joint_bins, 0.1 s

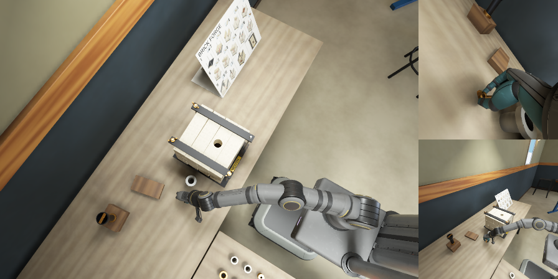R joints -15 77 30 45 -61 33 45, 651 282 14, 0 0 -100, 98 21 0, 5, tips 13 26 104, 14 50 105, 6 37 56. Torso joints 582. Base. Camera 523 282 1243, 14 -23 -96, -86 -51 0

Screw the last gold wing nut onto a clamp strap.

130 119 131 132 132 133 124 0 128 128 128 128 128 128 128 128 128 128 128 128 128
